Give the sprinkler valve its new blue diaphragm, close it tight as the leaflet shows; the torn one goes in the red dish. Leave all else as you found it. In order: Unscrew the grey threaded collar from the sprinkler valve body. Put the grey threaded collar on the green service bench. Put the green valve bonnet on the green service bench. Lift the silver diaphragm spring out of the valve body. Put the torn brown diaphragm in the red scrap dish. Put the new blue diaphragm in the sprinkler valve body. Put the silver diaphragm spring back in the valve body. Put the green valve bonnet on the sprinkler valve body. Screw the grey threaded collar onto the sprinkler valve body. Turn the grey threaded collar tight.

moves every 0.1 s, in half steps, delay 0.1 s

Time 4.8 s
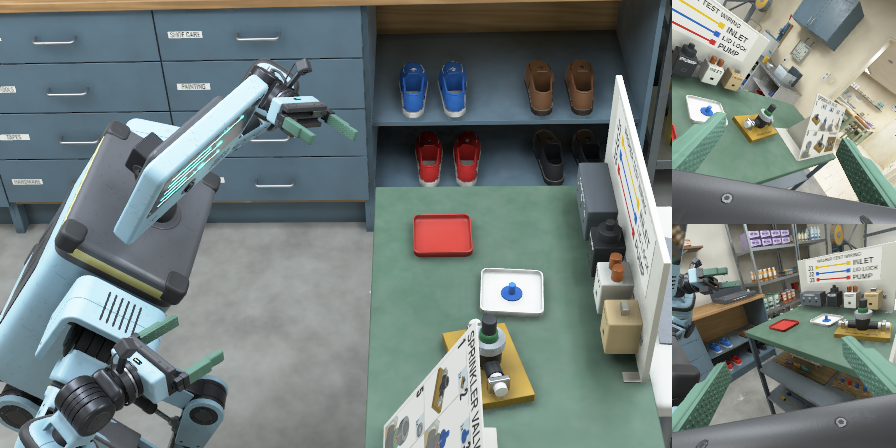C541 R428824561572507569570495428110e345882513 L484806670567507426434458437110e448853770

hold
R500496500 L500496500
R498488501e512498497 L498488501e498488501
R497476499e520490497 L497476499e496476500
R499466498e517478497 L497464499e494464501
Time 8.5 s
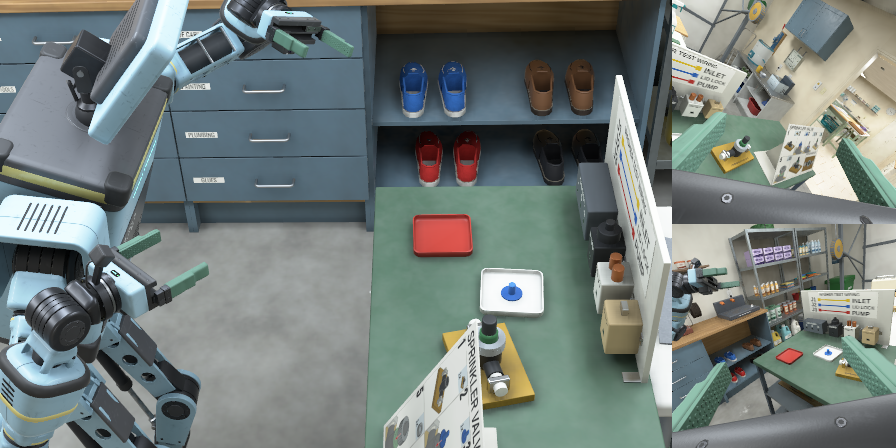C541 R428777561571507570570495429110e358842512 L484759670567507426434458437110e438804770

E616529
E585521
E549512
hold
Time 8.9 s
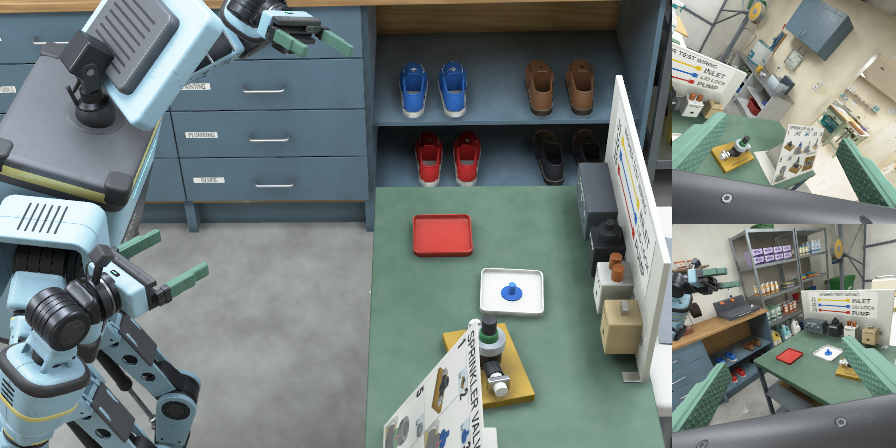C541 R428777561571507570570495429110e358842512 L484759670567507426434458437110e438804770

hold
hold
hold
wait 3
B503497499
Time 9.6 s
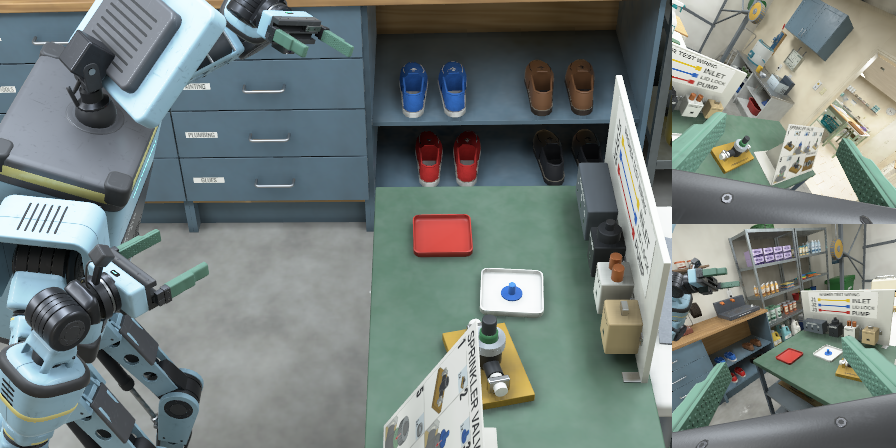C541 R428777561571507570570495429110e358842512 L484759670567507426434458437110e438804770

B508492497
B513486495
B517481494
B521476493
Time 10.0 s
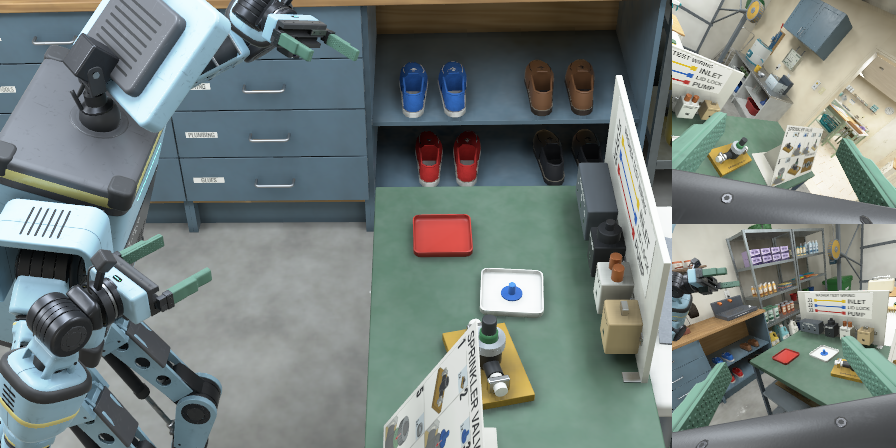C541 R431777555572507569569495428110e360842506 L489759663566506425433458438110e444804763

B525473491
B528470490
B531467489
B532464488
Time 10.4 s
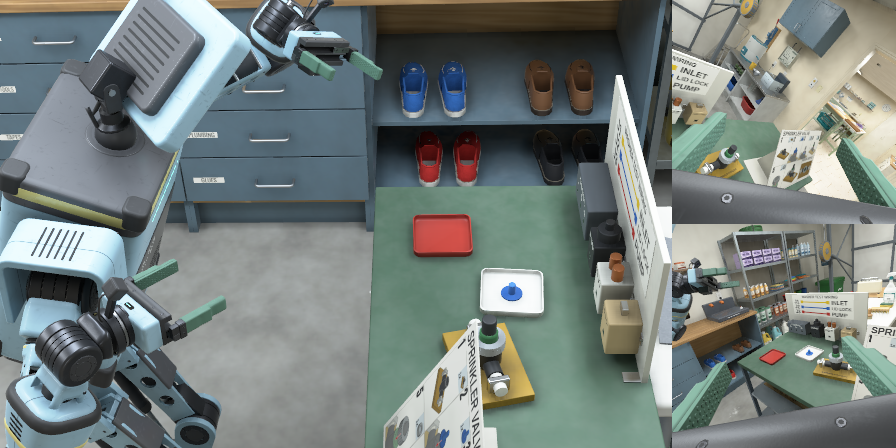C541 R439776539574507567567495426110e367842492 L500759645563506423432458440110e458804746

B533463488
B533463488
B532465488
B531466488
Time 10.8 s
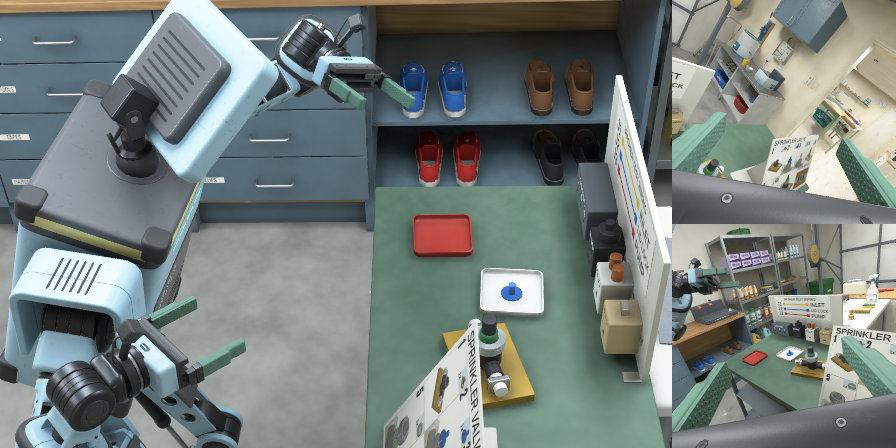C541 R447777517577507564564495423110e373842474 L512759621560507421430458443110e474804725

B530468489
B527471490
B523475492
B519479493
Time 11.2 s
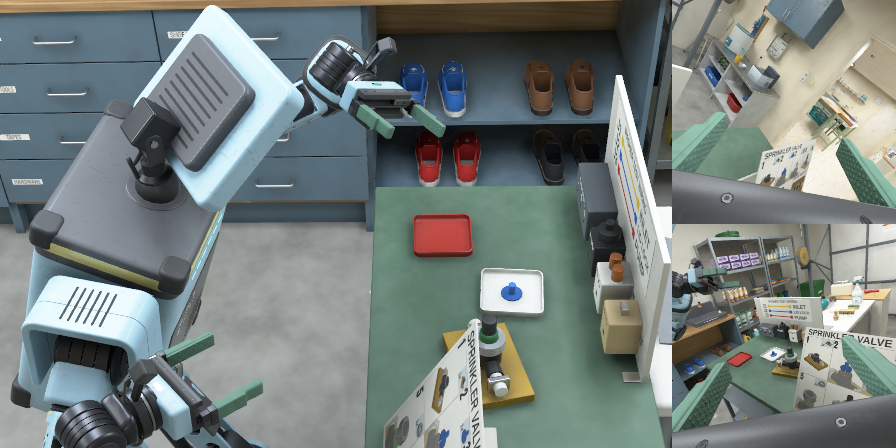C541 R454777500579507561562495421110e378842459 L522759602558507419428458445110e487804707

B515484494
B510489496
B505494498
hold
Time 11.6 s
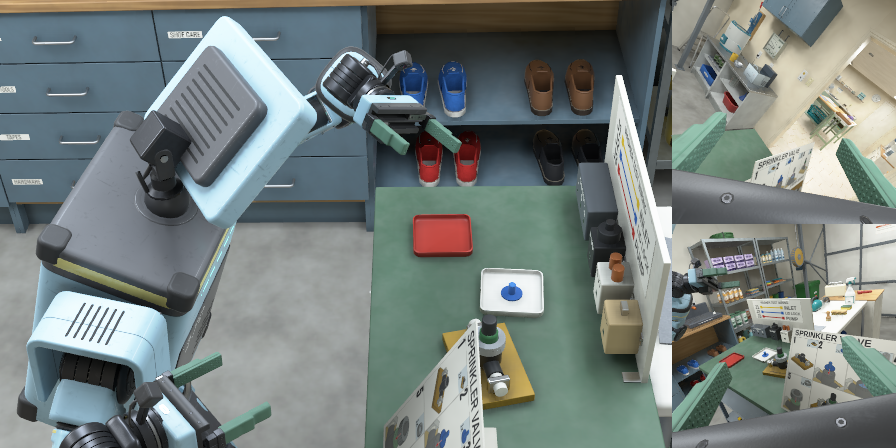C541 R456777493579507560561495421110e380842453 L525759595557507418427458446110e492804700

hold
hold
hold
hold
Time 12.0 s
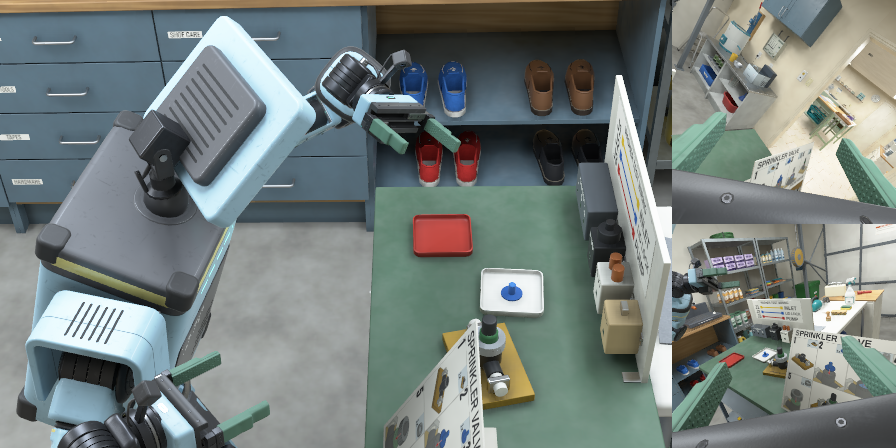C541 R456777494579507560561495421110e380842454 L525759595557507418427458446110e491804700

hold
hold
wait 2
R502500501
R504502502
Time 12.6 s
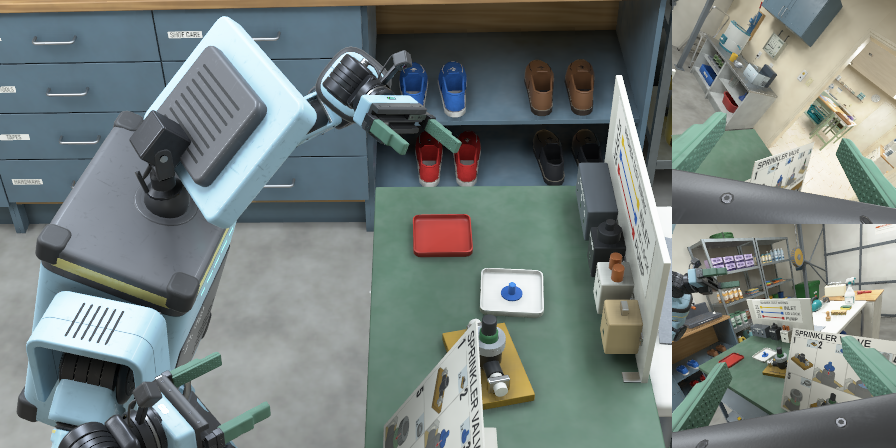C541 R456777494579507560561495421110e380842453 L525759595557507418427458446110e491804700

R507504504502498501500e509502500
R512504503503498504500e514502498
R513504504503498504500e517502497
R516506508503496504500e517502497
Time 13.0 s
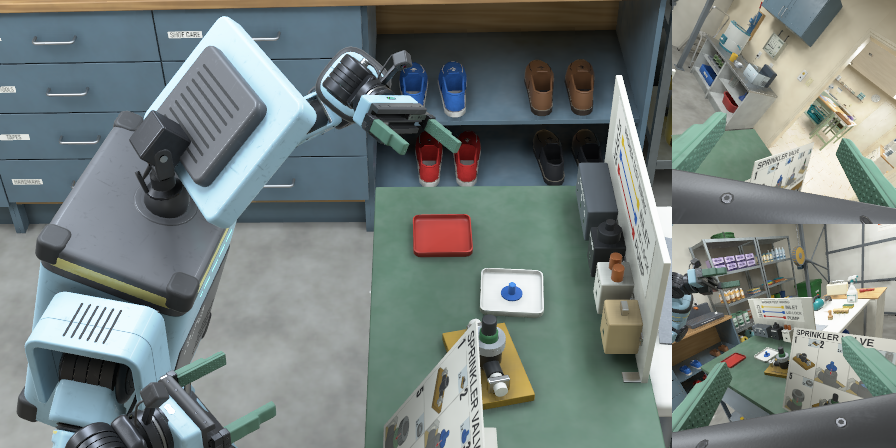C541 R458777495578507562562497422110e383842453 L525759595557506418427458446110e491804700

R518508509505496504500e519502498
R522508511504496506500e524502496
R524510514504496506500e529502496
R525510517504494506500e529502496
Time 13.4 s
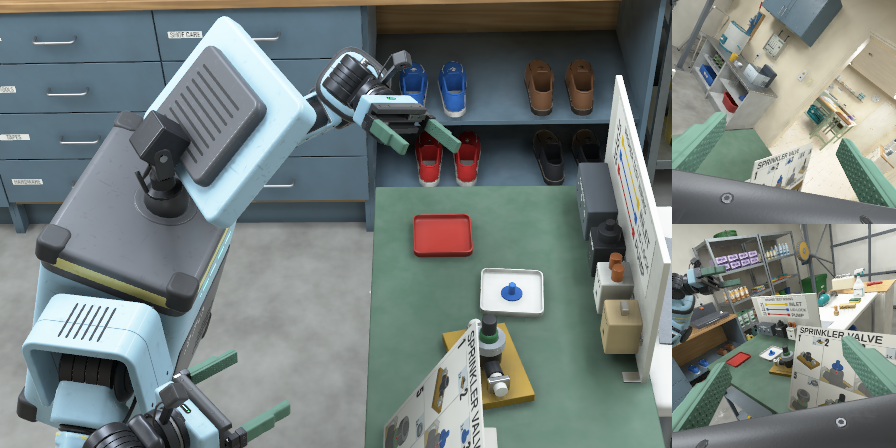C541 R463779498576508565565502424110e388843452 L525759595557507418427458446110e492804700

R529510519505494509500e531500495
R531512522505494509500e535498497
R532514525503494508500e537498498
R533514527502494510500e538496496
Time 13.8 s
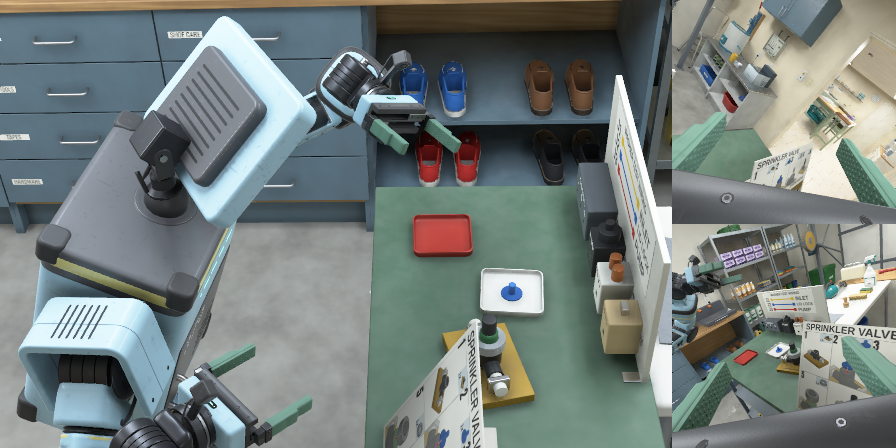C541 R469782503572511569568508427110e395843452 L525759595557507418427458446110e491804700

R533514532501492512500e540492495
R534516535499492511500e542492496
R533518536499494511500e544492497
R532518540497494512500e544490497
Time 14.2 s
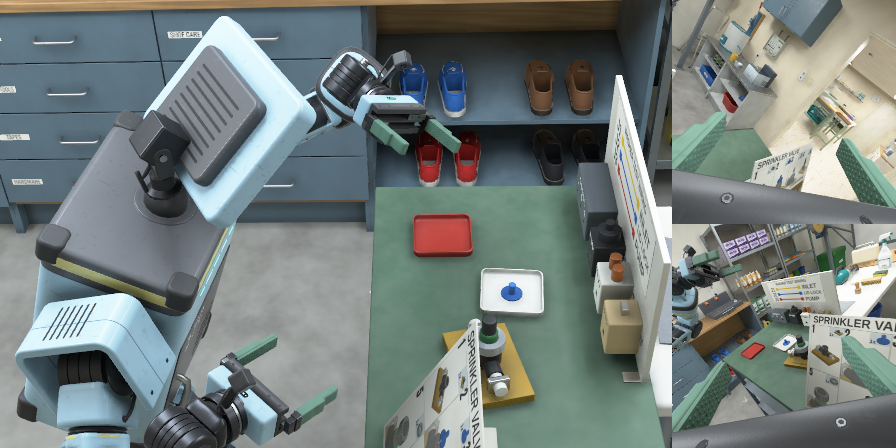C541 R477785510566517573571514431110e404841451 L525759595557507418427458446110e492804700

R533520543497492512500e544484497
R532520544495494511500e543482499
R531524546494494513500e543482499
R529524545492494512500e543476499
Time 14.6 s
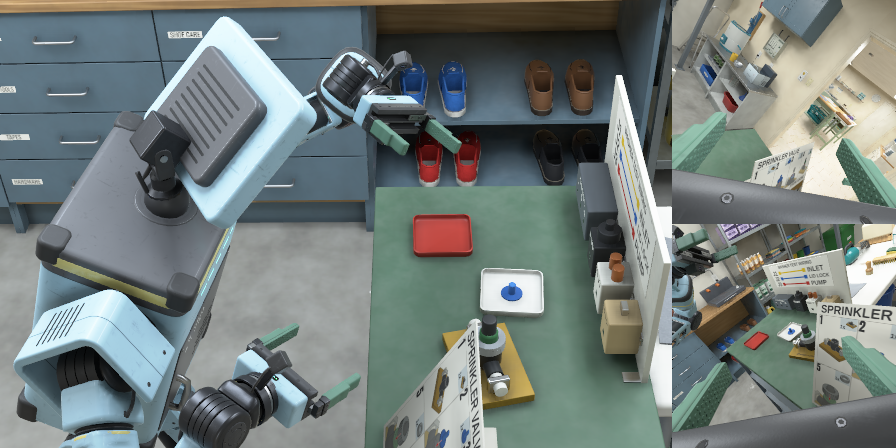C541 R483790521560526575574518435110e414837450 L525759595557506418427458446110e491804700

R527528545491496513500e541476498
R525528544489498513500e538472499
R524530543488498512500e537470498
R523532540488498512500e536470500
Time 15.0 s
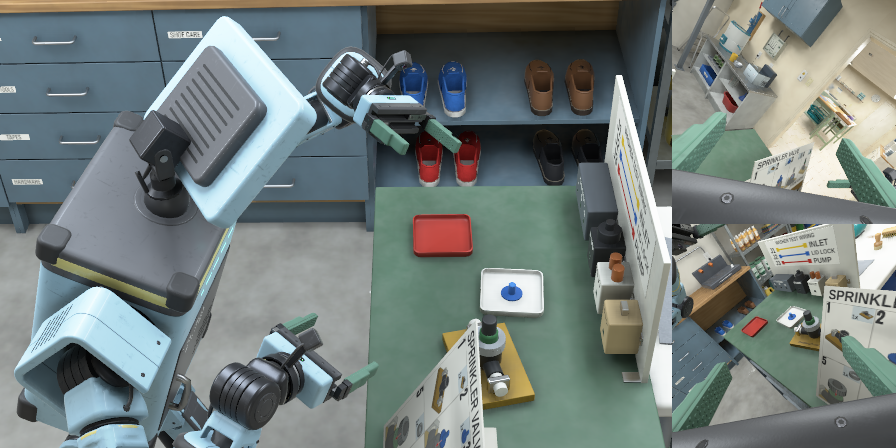C541 R489796531555538574574519435110e423831450 L525759595557506418427458446110e491804700

R520534537486498511500e534470499
R519532534485500508500e530466499
R516536530485502508500e527466500
R514536527485502508500e526466502
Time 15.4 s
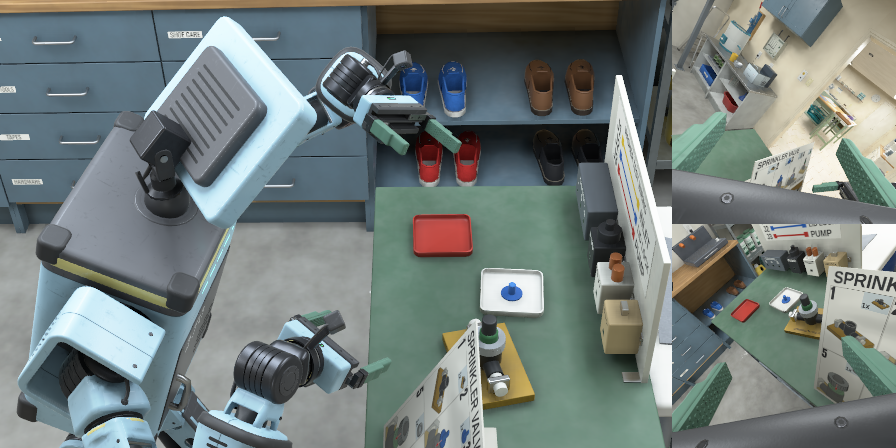C541 R493804538551551569573517433110e430824450 L525759595557507418427458446110e492804700

R514538522484502510500e524468501
R514534516485504508500e521466502
R514534513486504506500e518466500
R511534510484504505500e516468499
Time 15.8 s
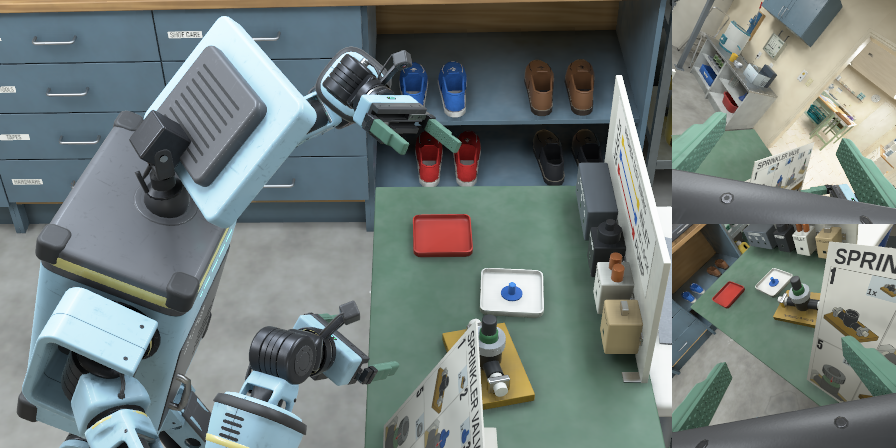C541 R496812543549562561570514430110e435817450 L525759595557507418427458446110e492804700

R511532505484504505500e515470501
R511530501487504505500e512472503
R510530498487506505500e509474500
R508526497487506503500e508474502
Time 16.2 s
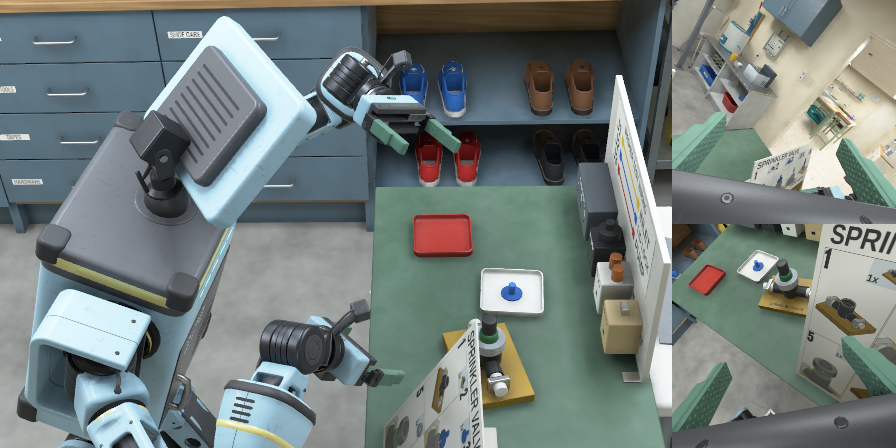C541 R499819543549570552567508426110e438810451 L525759595557507418427458446110e491804700

R506522496487504503500e507476499
R506520496490504502500e506478501
R505520494492504503500e504484500
R505514494493504501500e504484502
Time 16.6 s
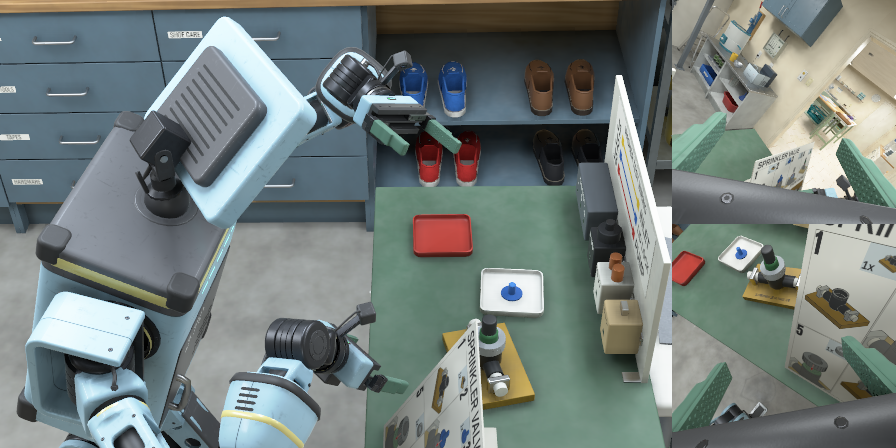C541 R500824542549574545565503424110e439806451 L525759595557506418427458446110e492804700

R504512493493504501500e502488501
R502508496e500490500
R501506498497500501500e502494501
R501504498497500501500e502496501
